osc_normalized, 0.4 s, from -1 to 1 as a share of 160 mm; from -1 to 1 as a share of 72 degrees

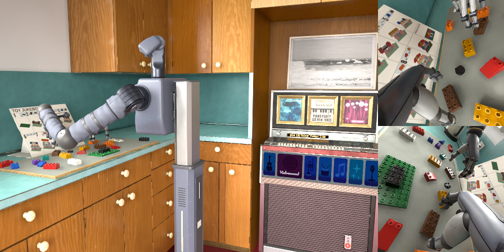R 519 -102 69, 0 0 -100, 38 93 0, 77, tips 15 0 124, 24 93 125, 6 93 125, -10 40 66, -22 39 59. L 615 148 70, 0 0 -100, -52 85 0, 85, tips 15 3 125, 24 -97 126, 6 -96 125, -10 -40 66, -22 -39 60. Base. Camera -809 1490 413, 42 -90 -13, -91 -42 -1

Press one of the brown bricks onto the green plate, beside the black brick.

[0.000, 0.002, -0.001, 0.000, 0.000, 0.000, -0.62, 0.000, 0.000, 0.000, 0.000, 0.000, 0.000, 0.000, 0.000, 0.000, 0.000, 0.000, 0.000, 0.000, 0.000, 0.000, 0.009, 0.003, -0.192, 0.000, 0.000, 0.000, -0.50, 0.001, -0.039, 0.000, -0.001, 0.035, 0.000, 0.000, 0.043, 0.000, 0.000, 0.000, 0.000, 0.000, 0.000, 0.000, 0.000, 0.000, 0.000]
